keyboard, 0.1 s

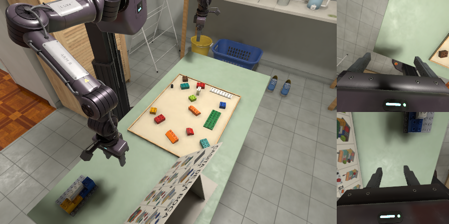R -184 667 376, -1 100 0, -88 0 47, 54. L 203 617 1228, 0 100 0, -22 0 -97, 110. Base. Camera 795, 1 74 68, 100 -1 0

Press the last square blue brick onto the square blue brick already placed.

R> d21 f1 w17 q1
